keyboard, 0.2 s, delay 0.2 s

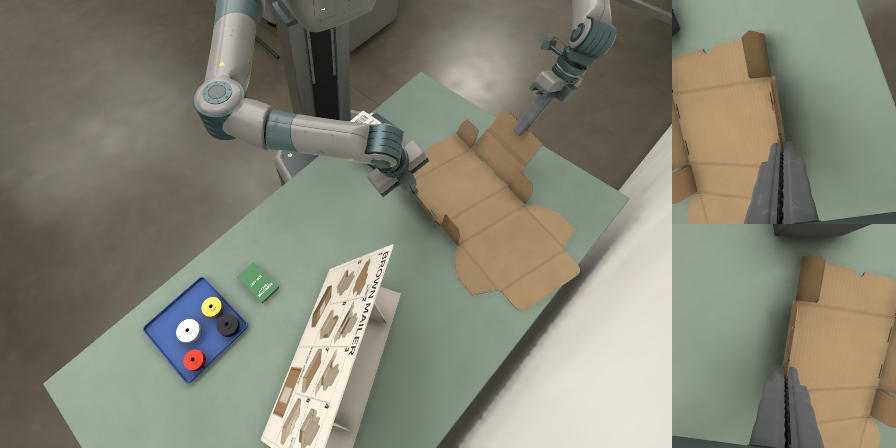R 150 876 557, 33 92 19, 79 -38 47, 2. L 457 872 738, -32 93 -20, 80 38 47, 2. Base. Camera 1000, -4 88 47, 100 5 0

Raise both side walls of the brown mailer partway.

R> x2 L> x2
